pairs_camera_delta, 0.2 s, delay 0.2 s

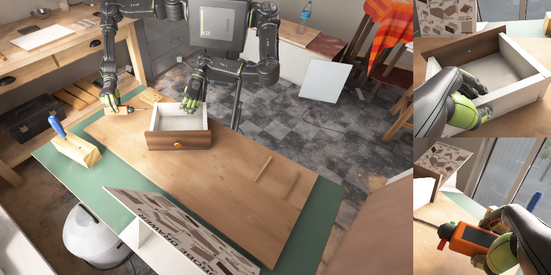R -418 -132 1064, 26 93 26, -7 28 -96, 35, tips 12 20 124, 24 70 125, 8 71 125, -10 43 56, -22 42 51. L -109 -149 1062, -43 65 63, -2 -70 71, 8, tips 18 -37 123, 25 -60 125, 3 -60 125, -12 -83 122, -30 -85 110. Base. Camera 1594, 1 -67 -74

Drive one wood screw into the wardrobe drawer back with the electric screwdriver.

R: position x=+6 y=+1 z=+0 rotation rx=-0.5 ry=+0.1 rz=-0.1 grip=-15 thumb thumb_x=+10 thumb_y=+48 thumb_z=-22 index index_x=-3 index_y=-22 index_z=-8 middle middle_x=-2 middle_y=-22 middle_z=-9 ring ring_x=+0 ring_y=+0 ring_z=+0 little little_x=+1 little_y=+0 little_z=+0 | L: position x=-1 y=+2 z=+3 rotation rx=+0.2 ry=+0.1 rz=+0.1 grip=-8 thumb thumb_x=+4 thumb_y=-41 thumb_z=-25 index index_x=-6 index_y=+24 index_z=-11 middle middle_x=+2 middle_y=+14 middle_z=-7 ring ring_x=+0 ring_y=+0 ring_z=+0 little little_x=+0 little_y=+0 little_z=+0
